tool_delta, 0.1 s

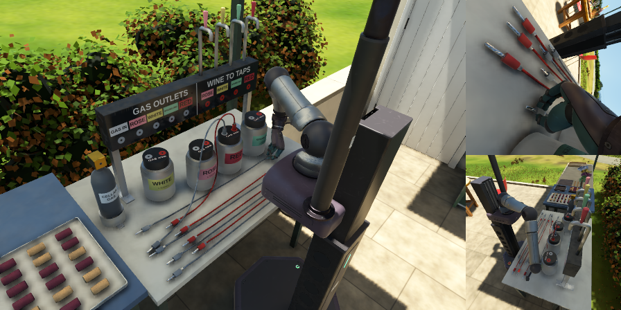R 239 973 1237, -45 89 -5, 38 14 -92, 11, tips 14 33 124, 24 57 125, 6 60 125, -10 41 58, -21 40 53. Base. Camera 993, 3 62 78, 100 -5 0

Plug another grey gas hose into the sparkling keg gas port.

R510497495500500500489t502514496i499493497m500494498r500501498l500501499 B500500500
